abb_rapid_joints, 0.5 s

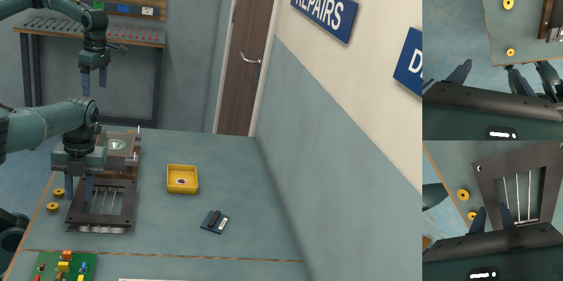R joints 104 59 -115 124 -91 76 -14, 365 -231 37, -1 0 -100, 98 -21 -1, 31. L joints 111 52 -106 113 102 -85 -154, 419 213 128, 0 -1 -100, -54 -84 1, 88. Torso joints 313. Base. Camera 358 -1065 623, 31 84 -45, 95 -28 13
T_ROB_R: MoveAbsJ [103.5,58.6,-114.6,124.2,-90.8,75.6,-13.8], vmax, fine, tool0;
T_ROB_R: g_MoveTo 30.8;
T_ROB_L: MoveAbsJ [110.7,51.6,-106.3,112.5,102.0,-84.7,-154.1], vmax, fine, tool0;
T_ROB_L: g_MoveTo 87.6;
Set_torso [313.1];
Set_base [0.0,0.0,0.0];

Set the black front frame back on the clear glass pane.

T_ROB_R: MoveAbsJ [105.5,59.1,-112.9,124.7,-88.2,78.0,-14.2], vmax, fine, tool0;
T_ROB_R: g_MoveTo 17.4;
T_ROB_L: MoveAbsJ [110.8,51.7,-106.3,112.6,102.0,-84.7,-154.1], vmax, fine, tool0;
Set_base [0.1,0.1,0.0];
